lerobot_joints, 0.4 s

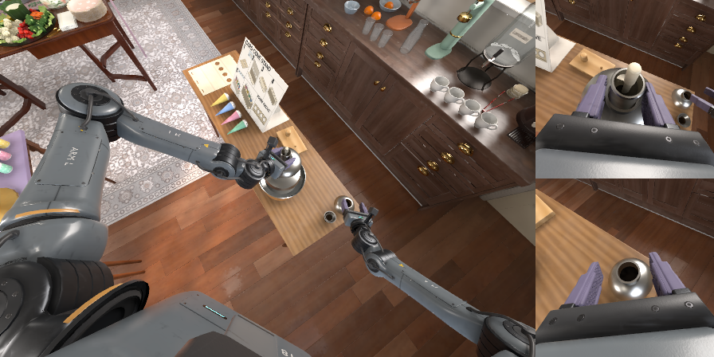R joints 54 46 -118 86 27 -31 -95, 546 -244 883, 80 17 -58, 21 -98 0, 69. L joints 84 44 -119 119 -4 -53 -75, 533 100 1092, 77 -27 -58, -33 -95 0, 52. Torso joints 590. Head 25 69. Camera 211 24 1697, 33 15 -93, 42 -91 0
{"right_j1.pos": 54.1, "right_j2.pos": 45.6, "right_j3.pos": -118.1, "right_j4.pos": 86.4, "right_j5.pos": 27.1, "right_j6.pos": -31.2, "right_j7.pos": -95.2, "right_grip.pos": 74, "left_j1.pos": 83.7, "left_j2.pos": 44.2, "left_j3.pos": -119.4, "left_j4.pos": 119.0, "left_j5.pos": -4.3, "left_j6.pos": -53.2, "left_j7.pos": -75.5, "left_grip.pos": 55, "t1.pos": 590.1, "pan.pos": 24.9, "tilt.pos": 68.7}

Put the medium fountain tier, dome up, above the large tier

{"right_j1.pos": 54.1, "right_j2.pos": 45.6, "right_j3.pos": -118.1, "right_j4.pos": 86.3, "right_j5.pos": 27.1, "right_j6.pos": -31.2, "right_j7.pos": -95.2, "right_grip.pos": 74, "left_j1.pos": 82.9, "left_j2.pos": 43.7, "left_j3.pos": -120.5, "left_j4.pos": 118.0, "left_j5.pos": -1.6, "left_j6.pos": -53.0, "left_j7.pos": -77.2, "left_grip.pos": 45, "t1.pos": 590.1, "pan.pos": 24.9, "tilt.pos": 68.7}
